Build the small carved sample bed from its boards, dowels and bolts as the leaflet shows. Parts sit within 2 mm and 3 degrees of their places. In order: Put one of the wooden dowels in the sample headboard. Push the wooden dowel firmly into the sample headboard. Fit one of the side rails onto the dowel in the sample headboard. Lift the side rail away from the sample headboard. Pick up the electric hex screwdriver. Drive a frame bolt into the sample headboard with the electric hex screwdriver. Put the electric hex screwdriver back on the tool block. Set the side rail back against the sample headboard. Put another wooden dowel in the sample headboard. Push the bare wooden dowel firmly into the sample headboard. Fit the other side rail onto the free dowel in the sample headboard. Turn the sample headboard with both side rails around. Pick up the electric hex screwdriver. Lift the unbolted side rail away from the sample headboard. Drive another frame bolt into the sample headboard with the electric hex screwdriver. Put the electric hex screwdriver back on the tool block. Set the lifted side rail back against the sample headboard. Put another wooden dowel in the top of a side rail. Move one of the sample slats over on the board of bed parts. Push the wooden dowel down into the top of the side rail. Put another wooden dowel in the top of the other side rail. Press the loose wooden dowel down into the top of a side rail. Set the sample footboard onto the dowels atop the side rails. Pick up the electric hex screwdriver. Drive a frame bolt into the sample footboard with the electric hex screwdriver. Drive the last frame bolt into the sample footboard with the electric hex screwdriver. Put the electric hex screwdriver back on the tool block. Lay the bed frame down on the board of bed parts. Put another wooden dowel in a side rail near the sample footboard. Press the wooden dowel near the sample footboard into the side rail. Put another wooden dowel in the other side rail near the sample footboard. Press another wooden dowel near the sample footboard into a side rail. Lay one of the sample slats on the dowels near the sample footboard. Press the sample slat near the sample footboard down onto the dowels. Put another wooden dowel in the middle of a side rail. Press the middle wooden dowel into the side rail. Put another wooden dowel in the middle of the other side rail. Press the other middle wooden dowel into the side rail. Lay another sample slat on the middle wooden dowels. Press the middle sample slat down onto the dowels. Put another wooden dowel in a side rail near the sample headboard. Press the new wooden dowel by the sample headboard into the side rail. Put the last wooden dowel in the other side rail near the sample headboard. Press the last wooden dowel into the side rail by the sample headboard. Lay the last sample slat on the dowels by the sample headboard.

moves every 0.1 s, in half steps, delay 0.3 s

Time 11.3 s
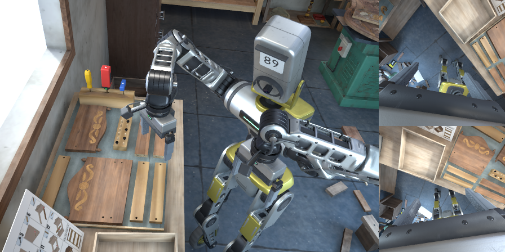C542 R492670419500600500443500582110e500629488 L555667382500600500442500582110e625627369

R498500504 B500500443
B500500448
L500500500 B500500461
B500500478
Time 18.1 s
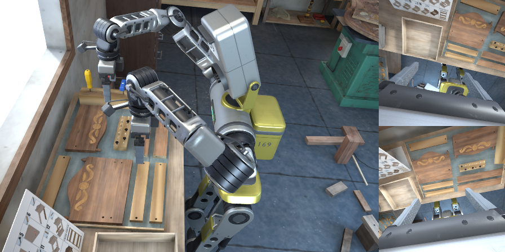C542 R450670480500600500498500600110e497629533 L482667414500600500498500600110e532627363

hold
hold
hold
hold
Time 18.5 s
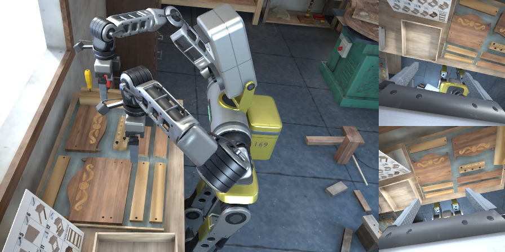C542 R447671479500600500498500600110e494629532 L478668413500600500498500600110e529627363

hold
hold
hold
hold
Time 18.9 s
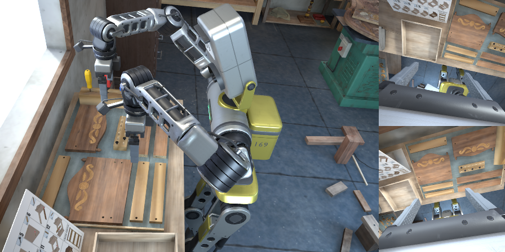C542 R447671479500600500498500600110e494629532 L479668413500600500498500600110e529627363

hold
R502512512500500500460 L494508487502508509460
R504528525498498501460 L488518469505518519460
R508548542496496501460 L477532446509528531468
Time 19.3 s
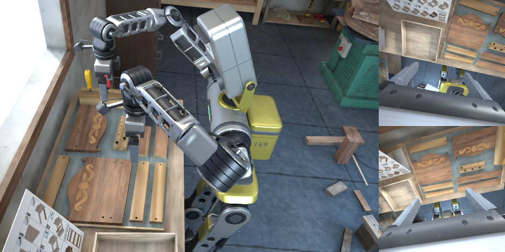C542 R448670479500600500498500600110e494629532 L479667413500600500498500600110e529627363

R511564558496496501460 L469542430511540542500
R511576571494496502460 L466548425511546552500
R513582577494494502486e517532589 L466548432508548558500
R513588577494494502500e522534582 L467544452502548563500
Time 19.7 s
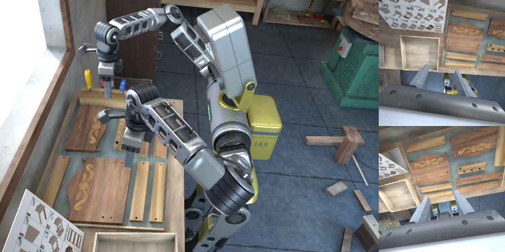C542 R449681488499600498496502600031e495632545 L475674402478597509520496598060e537642350

R510590574495494504500 L468538469496544565500
R505594567497494505500 L467532485490540567500
R502598560499494508500 L463524499484538569500
R501604553500496513500e516544546 L449514507475536571500e538586516
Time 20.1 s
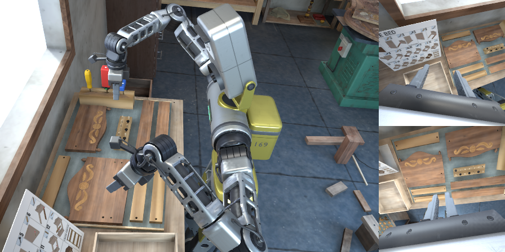C542 R452703507496600493491507599017e499640564 L466685390438574527555516582060e550676339

R499608547501498514500 L435504511468532572500
R499610537502500512500e502558532 L428498522461528573500
R498612527502504512500e494572525 L429494529454526573500
R500610516503508510500e488564510 L442496534451524570500
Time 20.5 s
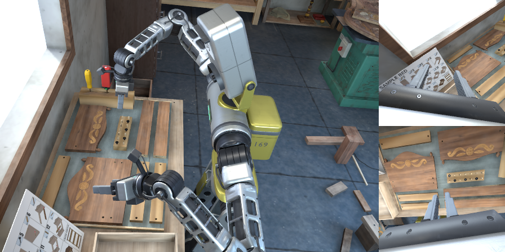C542 R452726518487599492487506599017e502651575 L454687392415539536553562558060e558696341

R502606509505512509500e480554498 L459500538451524567500
R503598503505512509500e479556493 L474498544450524566500
R503590500505512509500e481554492 L484494551447524565500
R503572500504510505500 L487486557444522565500
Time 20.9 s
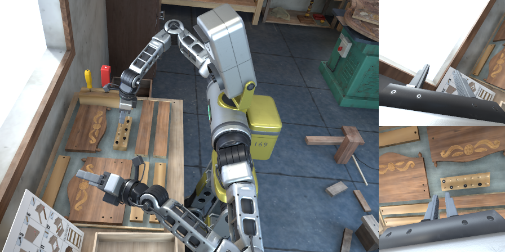C542 R452748521481598495493503600017e500665578 L443687399410510543522594526060e554693340

R500550500503506503500 L489480560443518563500
R500532500503504503500 L492478560440518563500
L494480559435518563500
R500502500 L495488555432518562500e448482503
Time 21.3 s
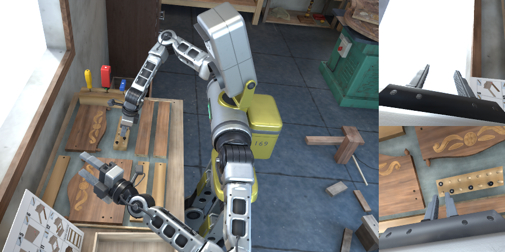C542 R453765521476597500500500600017e496675576 L440683414421486560468592479060e545698342

L499504550428520560500e454480503
L501518543425522557500e458470503
L500522536424522556500e463470504
L499524534424524553500e461478508
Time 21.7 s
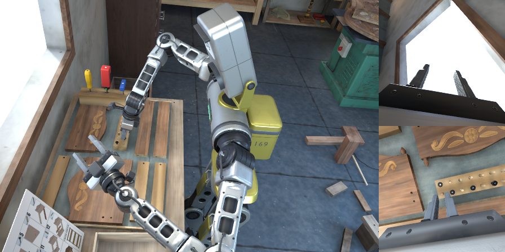C542 R453766521476597501501500600017e495676575 L439681425436488576431553451060e534694343

L493516533429532546500e443478518
L486506534435538537500e426476529
L481492533437542527500e413472542
L478482528438544522500e407462554
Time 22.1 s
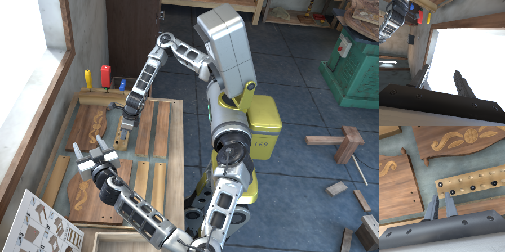C542 R453766521476597501501500600017e495676575 L439686433454513588411492455060e523689345

L478476515437540514500e408442561
L481470502436534510500
L484466490439528508500
L487466484445520505500
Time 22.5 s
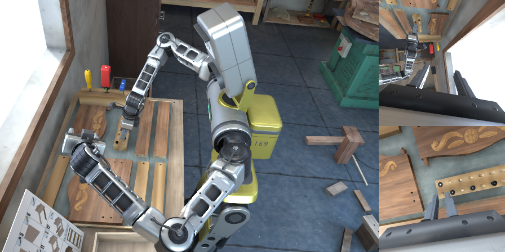C542 R453766521476597501501500600017e495676575 L434683438478549584407463497060e504680356

L490478485460512504500
L494486489476508502500
L498494494490504500500
hold
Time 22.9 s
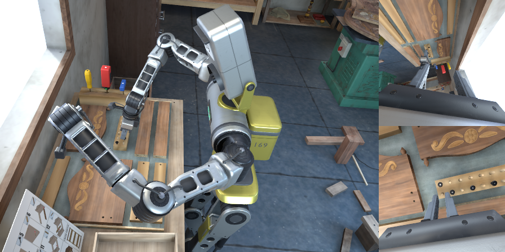C542 R453766521476597501501500600017e496676575 L431676436487580559411465528060e493665369

hold
R500514500e496500498 L500500500500500500500
R503528500e492510493
R503538500e492518491
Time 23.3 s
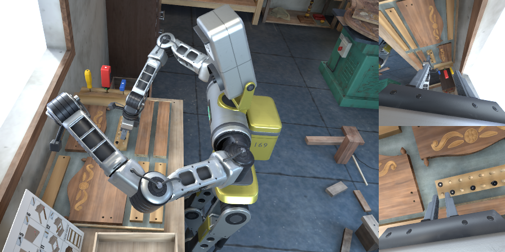C542 R453766521476597501501500600017e496676575 L430675435488581557411465530060e492663371

R502542499498500501500e494524492
R500532497e497520497
R502520499e501516502
Re503508503
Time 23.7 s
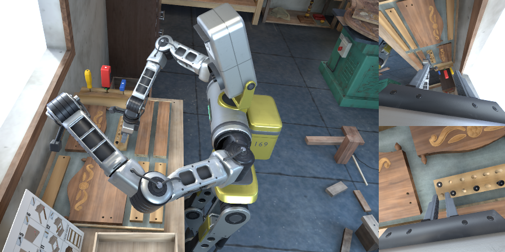C542 R453774521476597500501500600017e494680573 L430675435488581557411465530060e492663371

hold
hold
hold
R500502500500500500483
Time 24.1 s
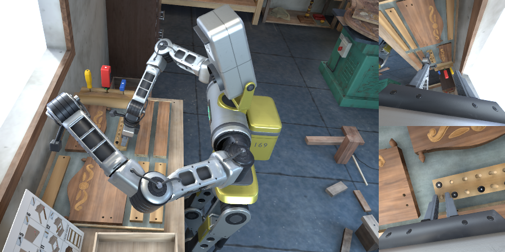C542 R453776520475597500501500600017e494682574 L430675435488581557411465530060e492663371

hold
R500500500
hold
hold
hold
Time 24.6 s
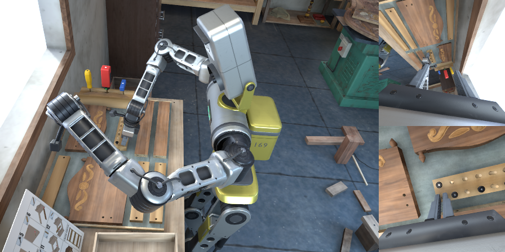C542 R453776520475597500501500600006e494682573 L430675435488581557411465530060e492663371

R498486501
R499472498
R497458487500492497500
R493450472500482497500
R485454446500468500500
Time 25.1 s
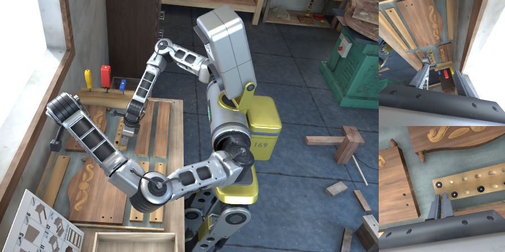C542 R453774521475597500501500600006e495681574 L430675435488581557411465530060e492663371

R481468423500456500500
R480498414500450500500
R479524417500452500500
R487540439500464500500
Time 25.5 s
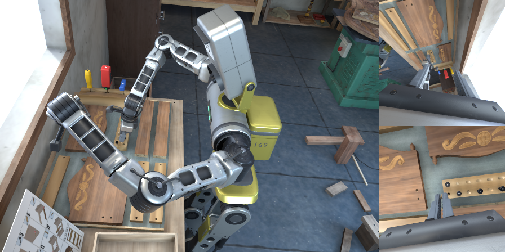C542 R451765512477597496482500598006e491676569 L430675435488581557411465530060e492663371

R494544464498478501500
R497534484498490501500
R499522496
hold
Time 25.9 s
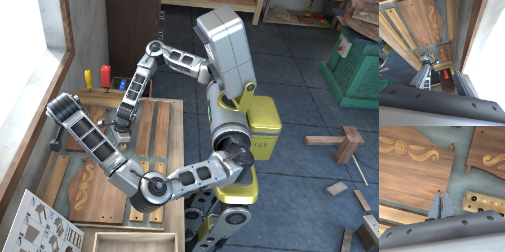C542 R447770496480597489453500588006e484681559 L430675435488581557411465530060e492663371

hold
hold
R501502502
hold
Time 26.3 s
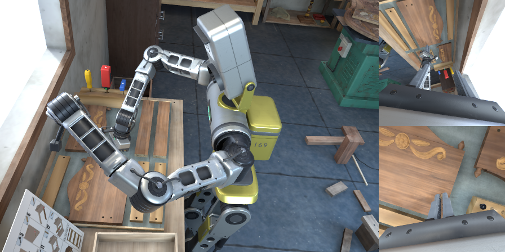C542 R447774495479597488450500587006e483683558 L430675435488581557411465530060e492663371

R503506500
R503508500
R500508500
R499506498
hold
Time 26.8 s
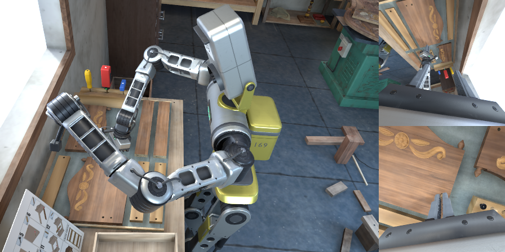C542 R448775495479597488451500587006e483683558 L430675435488581557411465530060e492663371

R500502500
hold
hold
R500500500500500500514
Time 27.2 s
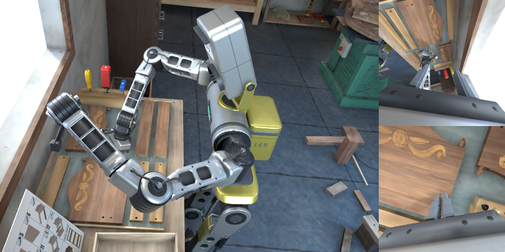C542 R447776495479597488451500587006e483684557 L430675435488581557411465530060e492663371

R500498500
hold
hold
hold
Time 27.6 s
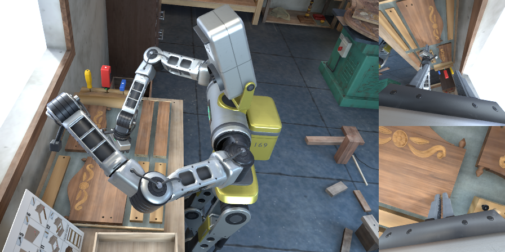C542 R448776495479597488451500587020e483684557 L430675435488581557411465530060e492663371

R500496500500500497500
R501492502502500496500
R501486502505500493500
R503484500505500491500e494482489
R503486500504500492500
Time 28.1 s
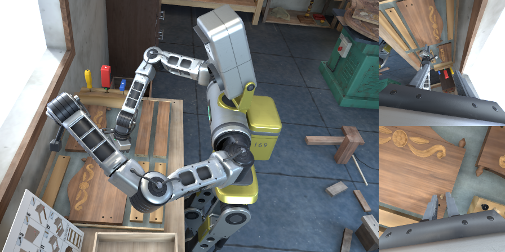C542 R448776495481597488451501587020e483683557 L430675435488581557411465530060e492663371

R501490502503500495500
R497494505505500493500
R493500511507500489500
R492506512509500485500
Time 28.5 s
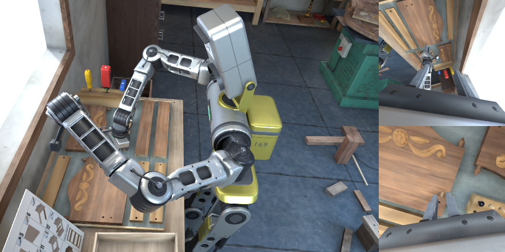C542 R448773495486599492451501587020e482681555 L430675435488581557411465530060e492663371

R492510512509500482500
R495518509507500487500
R498524504
R500528503502500499500
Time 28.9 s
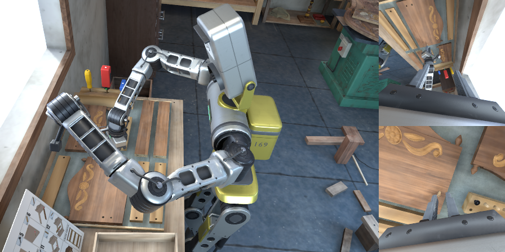C542 R447773497495600497451500587020e481682552 L430675435488581557411465530060e492663371

R500536503
R501538502
R504538505
hold
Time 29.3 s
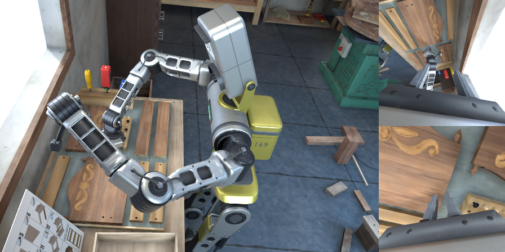C542 R446776498500600499451501587020e480684550 L431675435488581557411465530060e492663371

hold
R506524508
R505510509504500499500
R505494509
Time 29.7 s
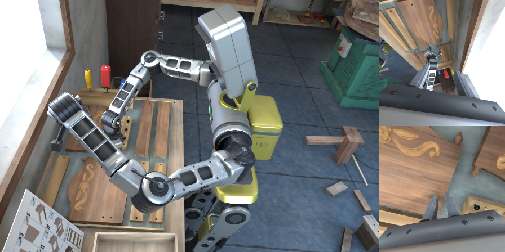C542 R445776497500600498451501587020e480685550 L431675435488581557411465530060e492663371

R504482505
R500482500
hold
hold
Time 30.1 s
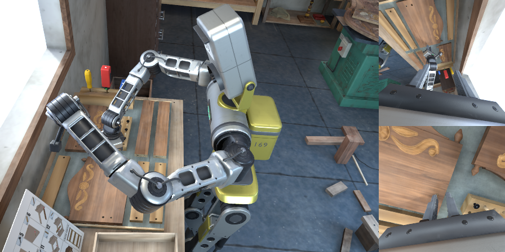C542 R446775499501600500451501587020e480683551 L430675435488581557411465530060e492663371

hold
hold
R503490503500504500540
R508480509501510502540
R520478528503526503537
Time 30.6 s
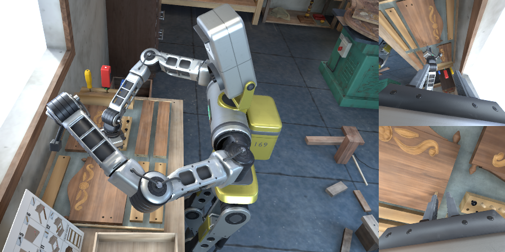C542 R446773498500600500451500587020e480683551 L430675435488581557411465530060e492663371

R536480548504544505500
R554488570505566509500e534472565
R567498587506582511500e546474576
R576504595506592511500e560506588
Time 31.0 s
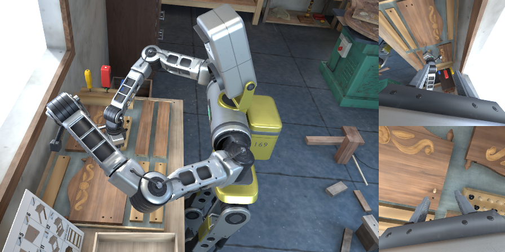C542 R451769504498600502469498595072e483678558 L430675435488581557411465530060e492663371

R579506598506596511500e573520588
R577508600506596511500
R578506597508594509500e587522574
R579506598508594509500e597526566
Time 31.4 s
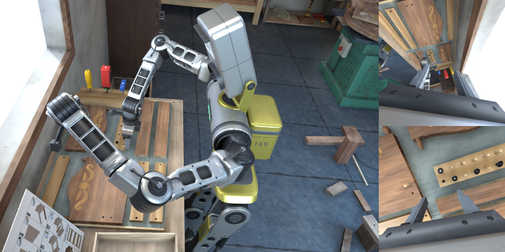C542 R467769525493599510535494593072e496678576 L430675435488581557411465530060e492663371

R579506598509594511500
R574506592507588512500
R567506580505578509500
R550504560505558506500
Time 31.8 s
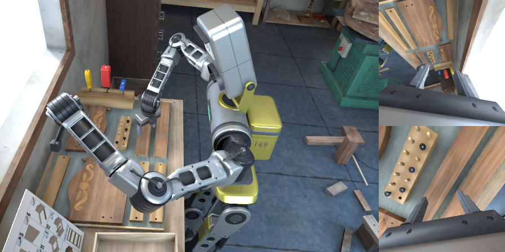C542 R482770544495598518584495554072e518682591 L430675435488581557411465530060e492663371

R531502539504538505500
R515502519501518502500
hold
R500500500502500499500
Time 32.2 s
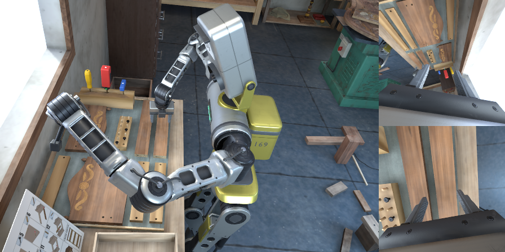C542 R495771560499597524600500504072e534682597 L431675435488581557411465530060e492663371

hold
hold
R497510497490500500500
R498520494480500501500
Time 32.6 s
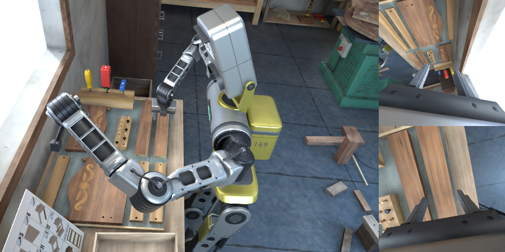C542 R496771561500597524600500499072e535682597 L430675435488581557411465530060e492663371

R499532493474500500500
R500540490472500500500
R499540493477500500500
R497536497486500501500
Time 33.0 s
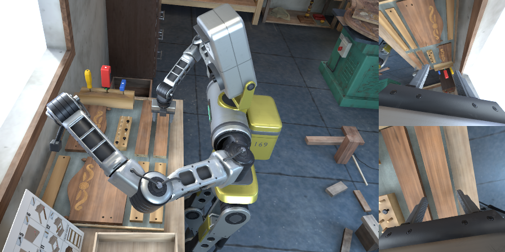C542 R496774560500599515600500499072e537682598 L430675435488581557411465530060e492663371

R499528498
R500518500
R502508499
hold
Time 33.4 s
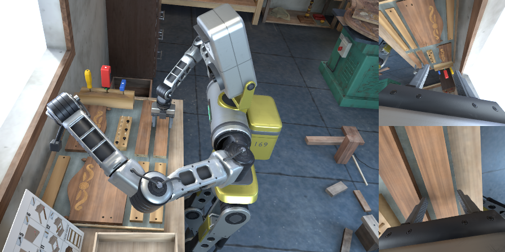C542 R495783559500600500600500499072e536683597 L430675435488581557411465530060e492663371

R500500500
hold
R500500500499500498460
R500500500499500498460
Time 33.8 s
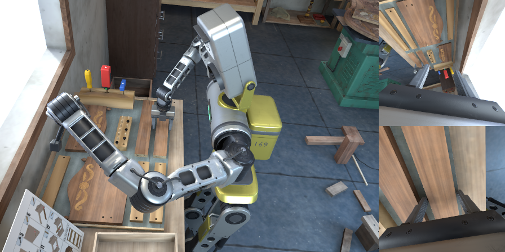C542 R496784559500600500600500499072e536683597 L430675435488581557411465530060e492663371

R500500500500500500460
R500500500501500502490
R500500500500500500490
R500500500500500500490
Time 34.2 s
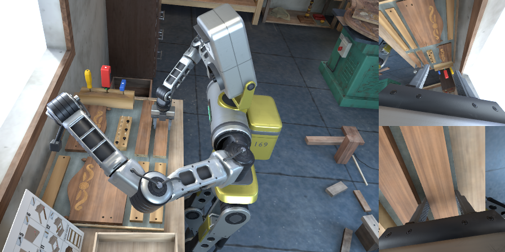C542 R496784559500600500600500499060e536683597 L430675435488581557411465530060e492663371

hold
hold
hold
hold
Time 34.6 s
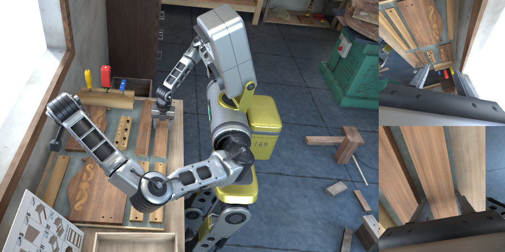C542 R496784559500600500600500499060e536683597 L430675435488581557411465530060e492663371

hold
R500482500
R499462498
R493438488494500499500
R484418474485500497500
R471412451472500494500
R462416430463502492500
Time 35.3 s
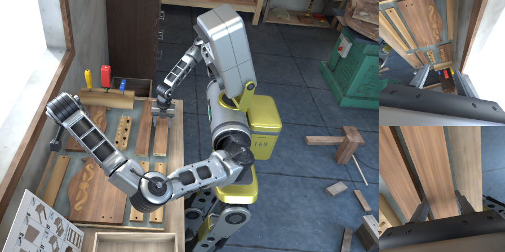C542 R495777558500600498600500499060e540681598 L430675435488581557411465530060e492663371

R452420415454502491500
R449422408447502491500
R452416408442502495500
R457406411442504501500
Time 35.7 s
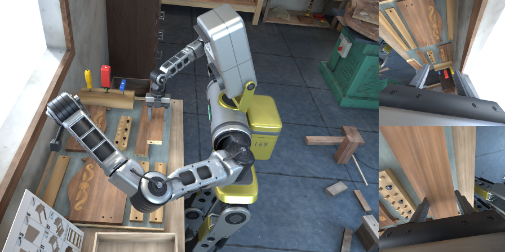C542 R486756541507594466600493499060e540680598 L430675435488581557411465530060e492663371

R461400416443506505500
R461398419442506508500
R453408419439504508500
R442424418437504507500e452508488
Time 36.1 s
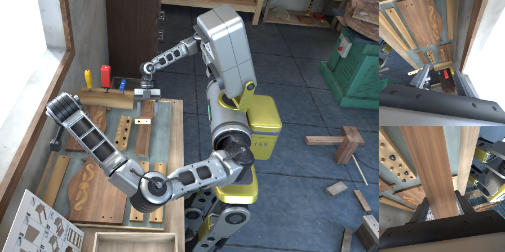C542 R477738524505574433600493500060e534679597 L430675435488581557411465530060e492663371

R431442417437504504500e426518475
R424460418438502503500e410536462
R431482430446500503500
R446500446458500503500
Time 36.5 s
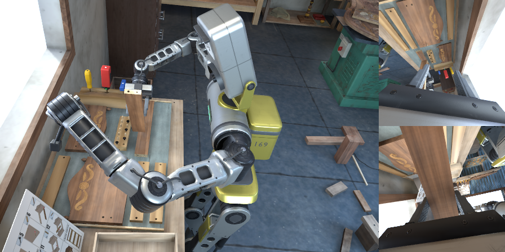C542 R465720506500534406600498499060e524681594 L430675435488581557411465530060e492663371

R467514465473502501500
R485518484487502500500
R496512495
hold
